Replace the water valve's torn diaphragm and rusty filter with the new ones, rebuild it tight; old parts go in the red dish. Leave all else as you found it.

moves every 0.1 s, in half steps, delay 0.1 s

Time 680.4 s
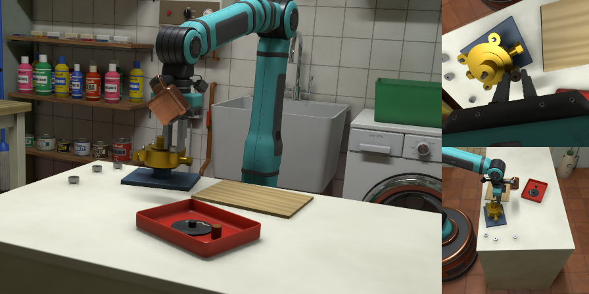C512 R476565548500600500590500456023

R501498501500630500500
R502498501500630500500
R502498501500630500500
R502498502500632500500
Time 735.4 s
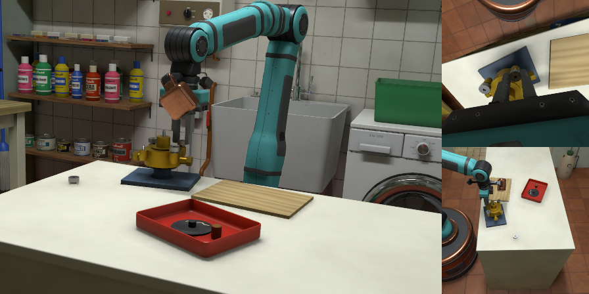C512 R479564566500600500587500451022

R501498502500632500500
R502498501500632500500
R502498501500632500500
R501498502500632500500
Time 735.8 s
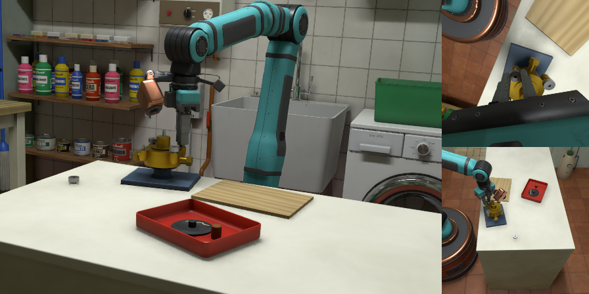C512 R479564566500600500534500406022

R502498502500632500500
R500498502500632502500
R501498502501634502500
R501498502500634500500
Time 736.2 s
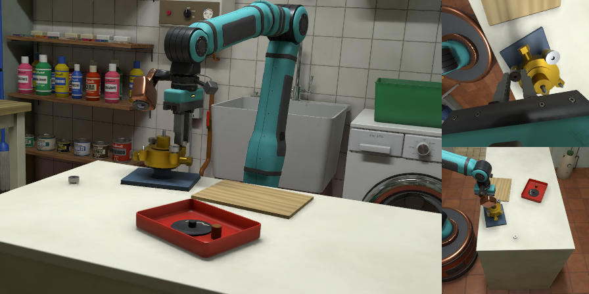C512 R479564566500600500446500416022

R501498501500632500500
R502498501500632500500
R502498501500632500500
R502498500500612500500
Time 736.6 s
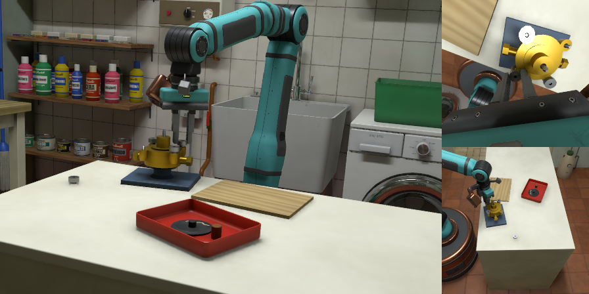C512 R479564566500600500404500472022

R502498502500570500500
hold
R501498502
hold
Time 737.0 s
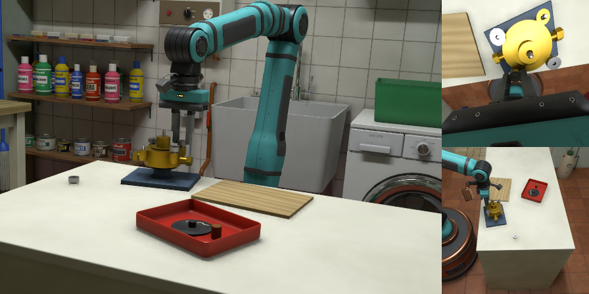C512 R479564566500600500405500533022

hold
R501498502500454500510
R501498502500408500508
R501498502500374500500
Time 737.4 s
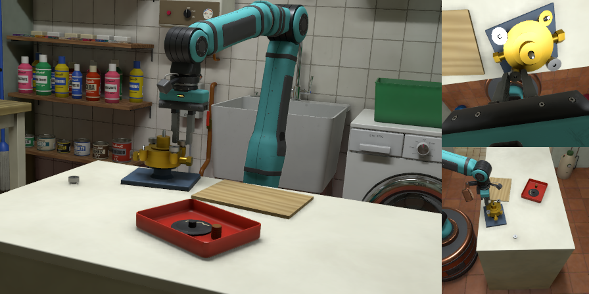C512 R479564566500600500402500520032

R502498500500368500500
R502498500500368500500
R502498501500368500500
R501498503499368502500
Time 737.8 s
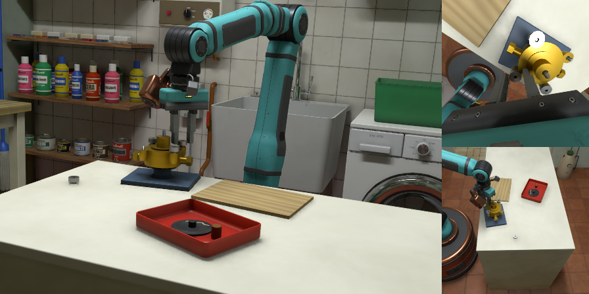C512 R479564566500600501413501451030

R500498503499368502500
R501498502498368501500
R501498502500368500500
R500498502500368500500
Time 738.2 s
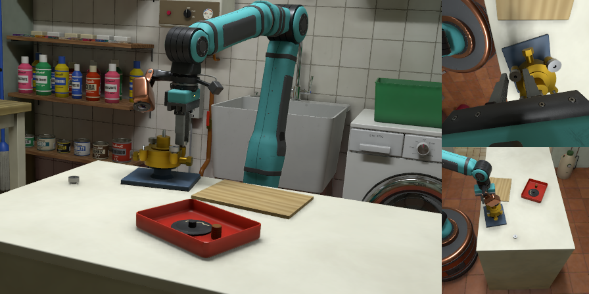C512 R479564566500600500485500401030

R500498502500368500500
R502498502498368500500
R502498501498368499500
R502498501500368500500
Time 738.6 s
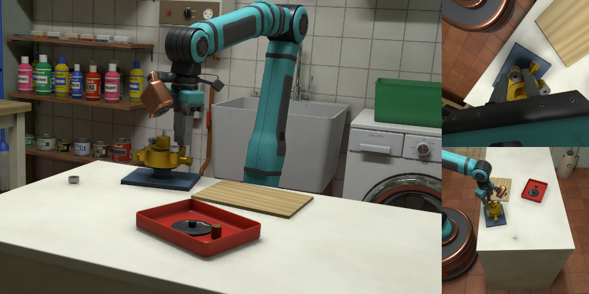C512 R479564566499600500562500422030

R500498500500366500500
R501498502500366500500
R501498502499368498500
R500498502500368500500
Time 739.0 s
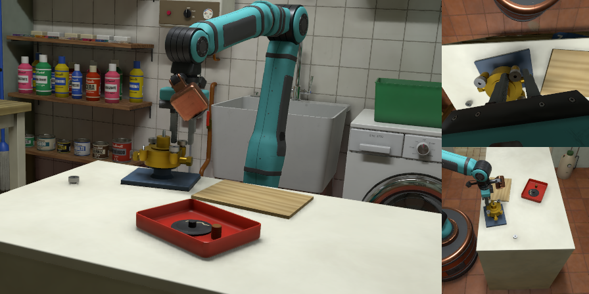C512 R479564566499600500600500492030

R500498502500368500500
R500498502500368500500
R501498503501368498500
R502498501501368498500
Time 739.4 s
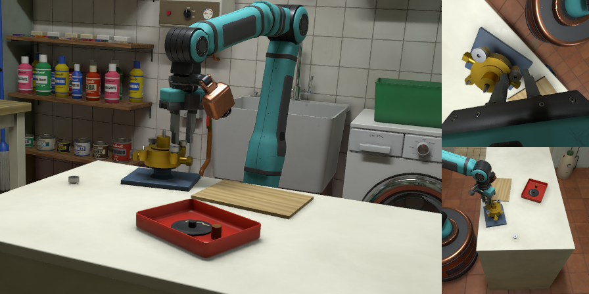C512 R479564566500600499574501567030

R501498501500368500500
R501498502500368500500
R501498502500368500500
R500498500500368500500
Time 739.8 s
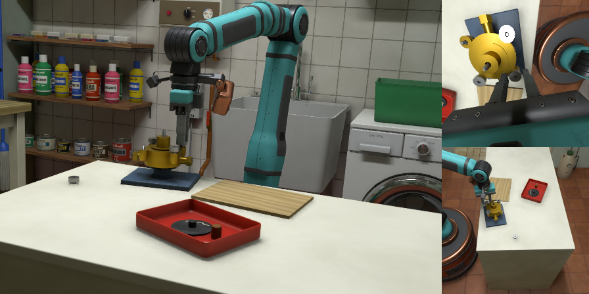C512 R479564566500600500512500599030

R500498500500368500500
R501498502500388500500
R501498503502430501500
hold
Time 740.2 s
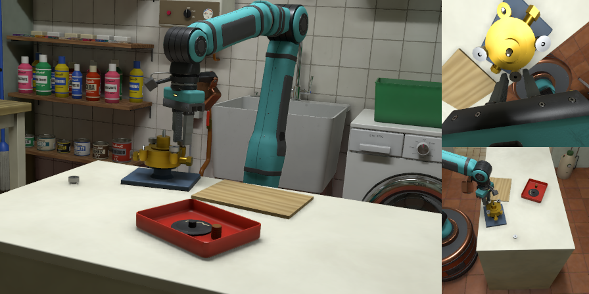C512 R479564566501600500433501574030

R501498501
hold
hold
R501498501499546501485
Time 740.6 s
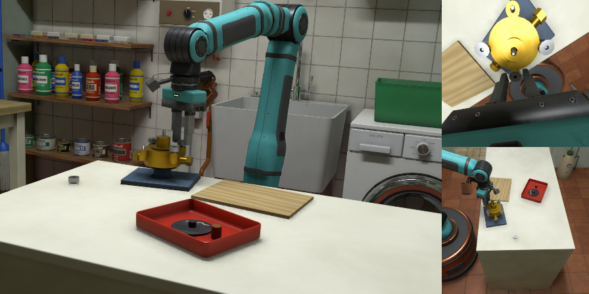C512 R479564566500600501428500570030

R501498501499592501500
R501498501499626501500
R502498501500634500500
R502498501500634500500
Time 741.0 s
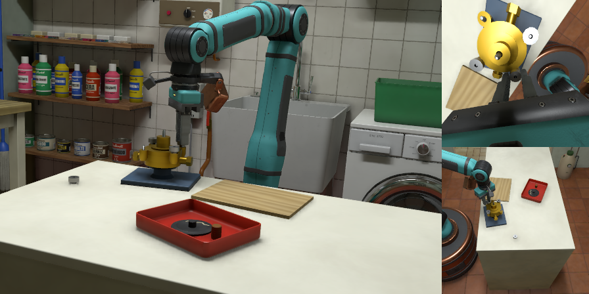C512 R479564566500600500474500597023

R502498500498634500500
R502498502498634500504
R501498502500634500500
R501498502500634500500
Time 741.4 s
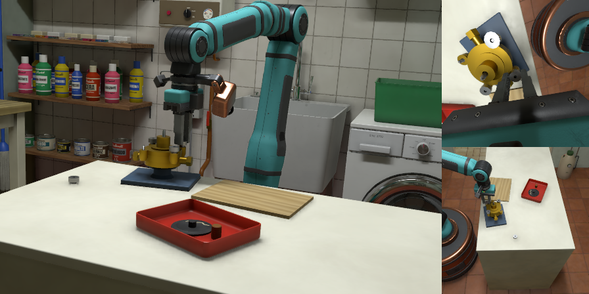C512 R479564566500600500554500584023

R501498502500634500500
R502498501500634500500
R502498501500634500500
R502498501500632500500
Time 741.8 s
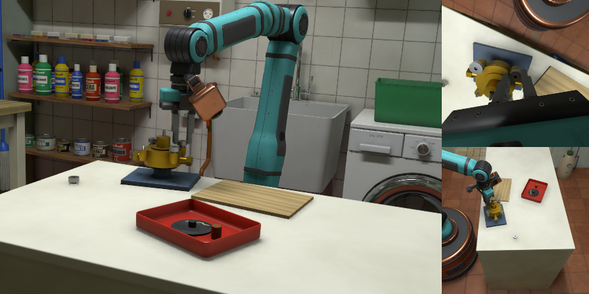C512 R479564566500600500598500518023

R502498502500632500500
R500498502500634500500
R501498502500634500500
R501498502500634500500
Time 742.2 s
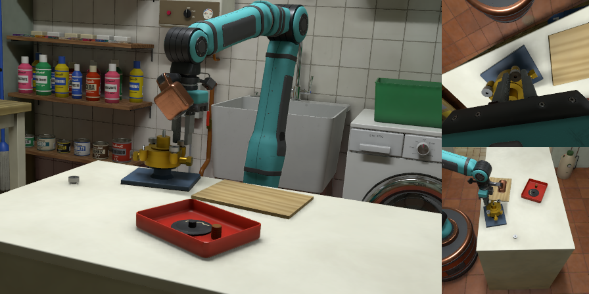C512 R479565566500600500580500440023

R501498501500634500500
R502498501500634500500
R502498501500634500500
R502498500500634500500
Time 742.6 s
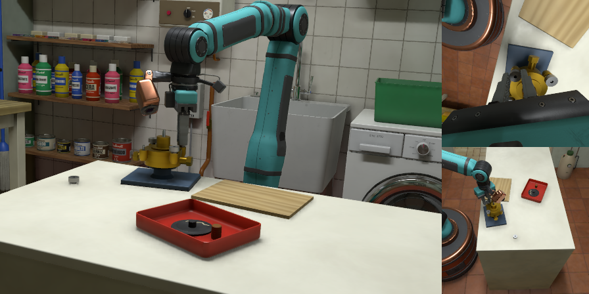C512 R479565566500600500510500401023

R502498502500634500500
R500498502500634500500
R501498502502630499500
R501498502503612500500
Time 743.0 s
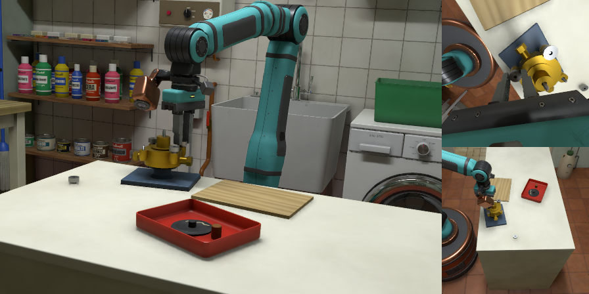C512 R479565566500600499434500425023

R501498501503586500500
R502498501500552500500
R502498501500526500504
hold
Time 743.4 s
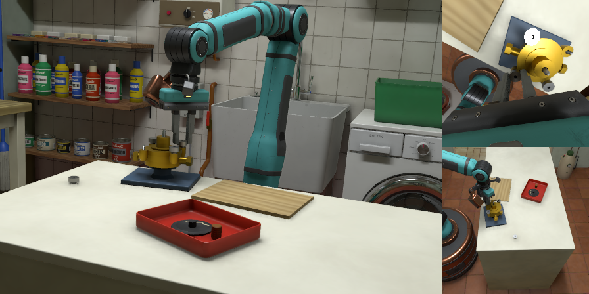C512 R479565566500600500407500463022

hold
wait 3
R501498503500502500513
hold
hold
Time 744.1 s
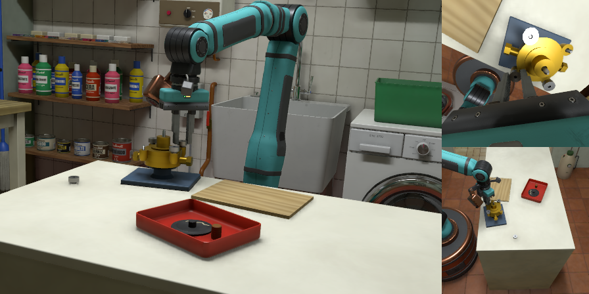C512 R479565566500600501406500465026

hold
R500490500500498500500
R500474500500492500500
R498450499500474500500
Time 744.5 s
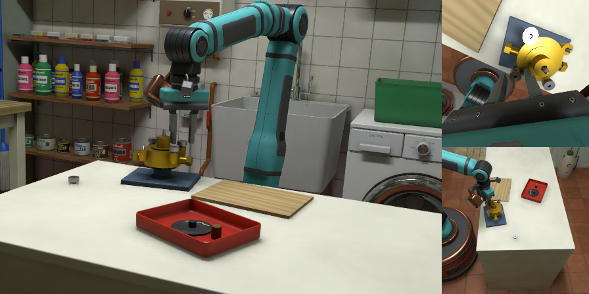C512 R479564566500600501406500465035

R492428499498448499500
R467426490498428499500
R433446477500418500500
R397474461500416500500
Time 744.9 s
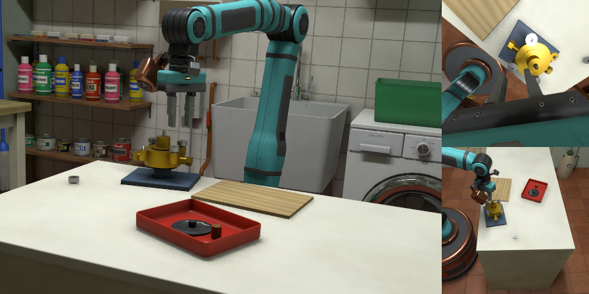C512 R476553565500600500422500437035

R374492454500414500500
R361498451498414501500
R358498450498414501500
R359504450499416503500
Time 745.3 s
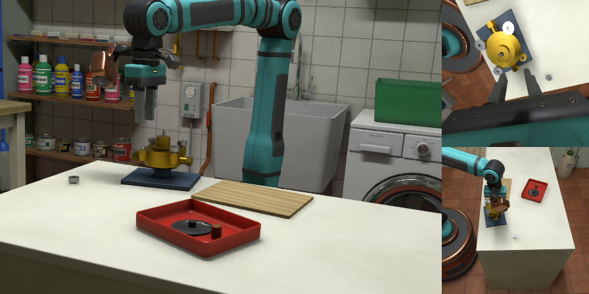C512 R454551557501600500465500406035

R360516451501416502500
R371542455500416502500
R386574458498414500500
R413600470498414500500
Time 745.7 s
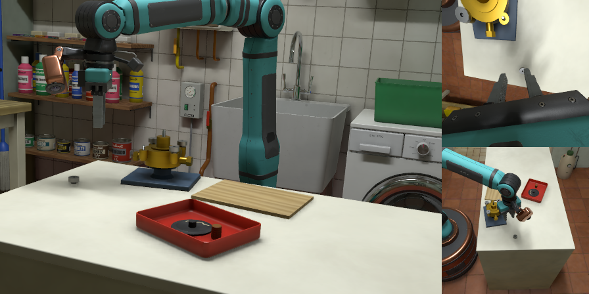C512 R430555548500600501516501401035

R443614481498414502500
R469606491499416502500
R488582496499416502500
R498550499499430502500
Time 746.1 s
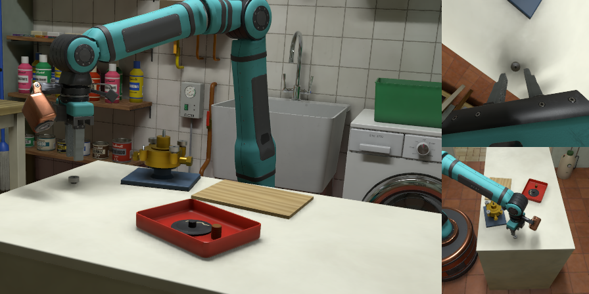C512 R419574545500600500564500423035

R501522501499458501500
hold
hold
R502496499
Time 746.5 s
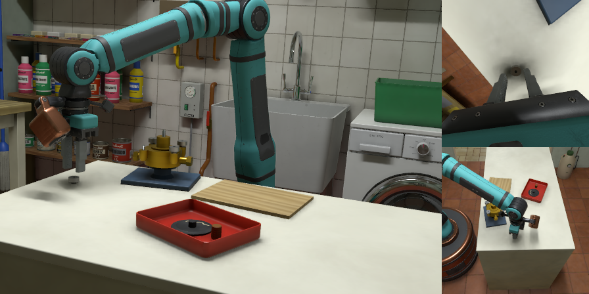C512 R419579545500600500581500441035

hold
hold
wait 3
R503510500
R503522500
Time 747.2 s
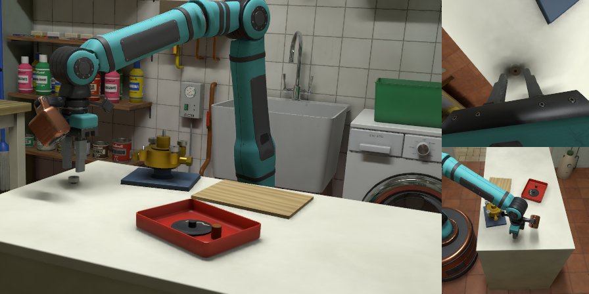C512 R419579544500600500581500441035

R503530500
R503528500
R503518500
hold
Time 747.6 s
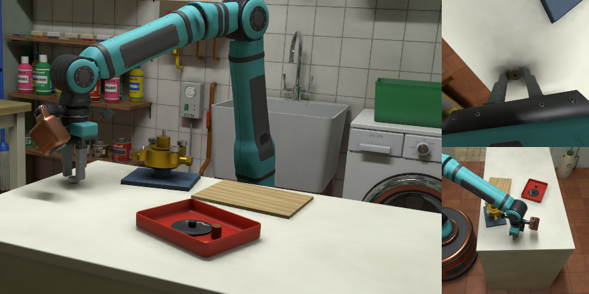C512 R419584544500600500581500441035

hold
hold
R501498502500500500465
hold
hold
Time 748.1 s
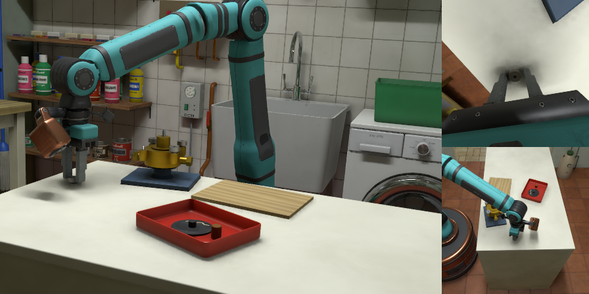C512 R419585544500600500581500441034

hold
R501494502500498500500
R501482502500486500500
R503464500500468500500
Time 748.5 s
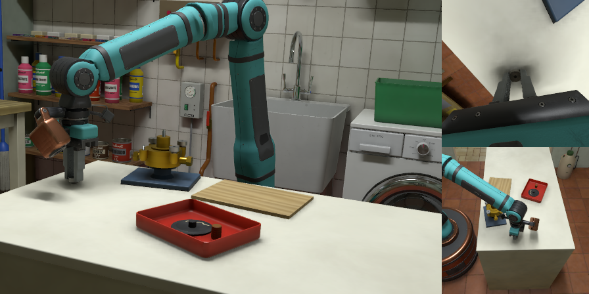C512 R419585544500600500581500442021

R506438501500434500500
R513414502500402500500
R522398505500380500500
R538394508500372500500
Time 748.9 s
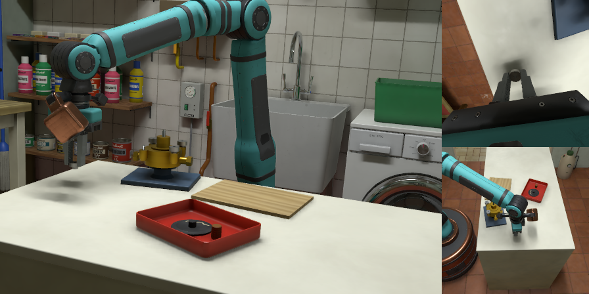C512 R420576544500600500596500472021

R555404511500372500500
R571416514500372498500
R587436517501372498500
R599454520501370498500
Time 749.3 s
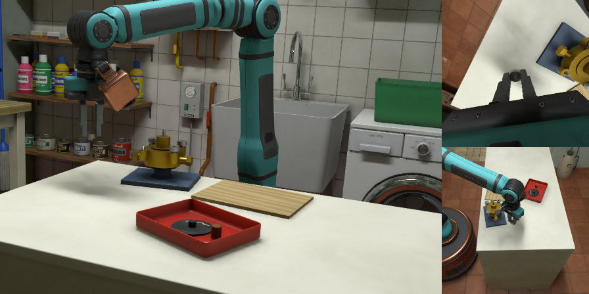C512 R430557546500600500582500557021

R608476521500370500500
R610490523500370500500
R602506520500372500500
R588518518501372498500
